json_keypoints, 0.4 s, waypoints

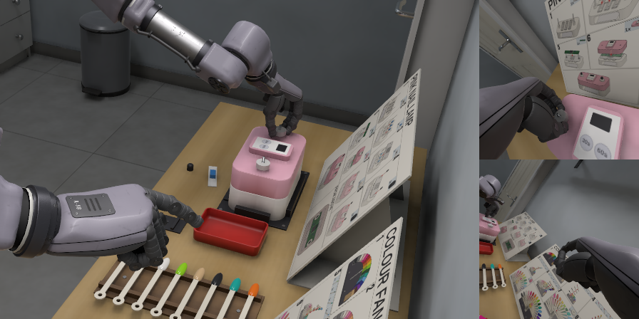R 329 -200 292, 35 33 -88, 64 60 48, 0, tips 32 78 95, 26 110 122, 5 41 64, -11 37 59, -27 36 54. L 329 457 115, -1 -1 -100, -59 -81 1, 18, tips 15 -31 124, 22 -64 125, 5 -63 125, -12 -42 56, -28 -40 51. Base. Camera 537 -690 759, -20 82 -53, 95 30 10
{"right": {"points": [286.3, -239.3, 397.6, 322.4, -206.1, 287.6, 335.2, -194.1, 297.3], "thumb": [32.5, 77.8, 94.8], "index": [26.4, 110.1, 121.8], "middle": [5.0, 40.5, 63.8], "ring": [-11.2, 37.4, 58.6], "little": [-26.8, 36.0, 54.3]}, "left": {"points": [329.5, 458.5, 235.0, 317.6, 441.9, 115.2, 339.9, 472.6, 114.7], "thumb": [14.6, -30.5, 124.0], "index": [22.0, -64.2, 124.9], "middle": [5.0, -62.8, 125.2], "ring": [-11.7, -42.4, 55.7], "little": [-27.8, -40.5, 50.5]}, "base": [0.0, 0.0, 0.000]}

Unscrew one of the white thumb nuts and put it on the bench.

{"right": {"points": [286.7, -239.5, 397.7, 322.8, -206.1, 287.7, 335.6, -194.2, 297.4], "thumb": [32.4, 78.6, 94.7], "index": [26.7, 110.2, 121.7], "middle": [5.0, 40.5, 63.7], "ring": [-11.1, 37.2, 58.4], "little": [-26.7, 36.0, 54.2]}, "left": {"points": [330.5, 457.4, 236.1, 333.2, 446.3, 116.0, 327.8, 469.2, 116.1], "thumb": [18.3, -58.1, 113.0], "index": [21.0, -50.2, 120.1], "middle": [5.0, -48.9, 119.3], "ring": [-11.6, -42.4, 55.6], "little": [-27.4, -39.7, 51.1]}, "base": [0.0, 0.1, 0.000]}
